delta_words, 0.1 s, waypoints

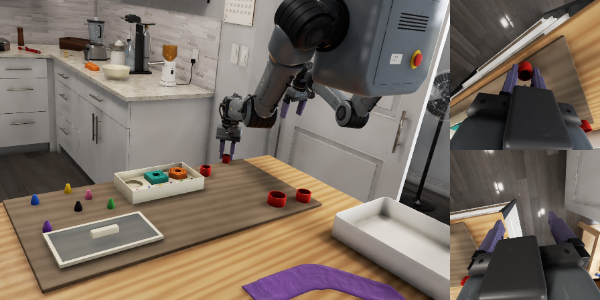R 349 424 1754, -9 98 19, 79 -5 61, 94. L 69 567 1505, 1 100 0, 99 0 -14, 30. Base. Camera 608, 4 34 94, 99 -11 0

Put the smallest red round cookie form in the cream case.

L left 2 up 28 near 2 close 4 B500500500
